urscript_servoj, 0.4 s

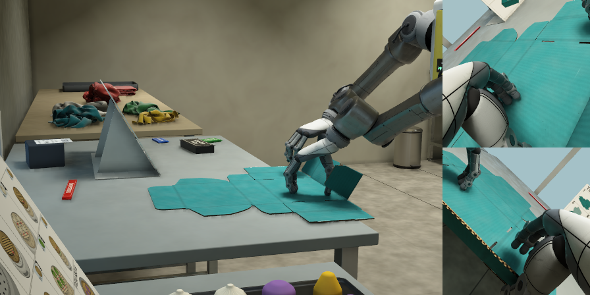R joints 18 48 -61 130 -12 -72 70, 504 -166 818, 27 0 -96, 95 18 26, 58, tips 13 14 134, 25 88 135, 6 88 135, -11 89 131. L joints 63 47 -97 111 21 -43 78, 584 53 798, -1 -6 -100, -83 55 -2, 70, tips 11 -7 134, 25 -93 136, 6 -92 135, -11 -94 131. Torso joints 723. Base. Camera 1225 1448 1182, -27 -95 -18, -96 27 0
servoj([0.3108, 0.8357, -1.0732, 2.2662, -0.2167, -1.2601, 1.2179]) # right
rq_move(112) # right
set_thumb([0.013, 0.014, 0.134]) # right
set_index([0.025, 0.088, 0.135]) # right
set_middle([0.006, 0.088, 0.135]) # right
set_ring([-0.011, 0.089, 0.131]) # right
servoj([1.1074, 0.8233, -1.6848, 1.9446, 0.3649, -0.7562, 1.3617]) # left
rq_move(83) # left
set_thumb([0.011, -0.007, 0.134]) # left
set_index([0.025, -0.093, 0.136]) # left
set_middle([0.006, -0.092, 0.135]) # left
set_ring([-0.011, -0.094, 0.131]) # left
set_torso([0.723])
set_base([0.000, 0.000, 0.0000])

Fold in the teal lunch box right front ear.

servoj([0.3241, 0.8915, -0.9901, 2.1365, -0.1863, -0.8618, 1.2797]) # right
rq_move(110) # right
set_thumb([0.013, 0.013, 0.134]) # right
set_index([0.025, 0.089, 0.135]) # right
set_middle([0.006, 0.089, 0.135]) # right
servoj([1.0734, 0.8182, -1.6774, 1.9243, 0.3232, -0.7397, 1.3702]) # left
rq_move(89) # left
set_thumb([0.011, -0.010, 0.134]) # left
set_index([0.024, -0.092, 0.136]) # left
set_middle([0.006, -0.093, 0.135]) # left
set_torso([0.721])
set_base([0.000, 0.000, 0.0001])
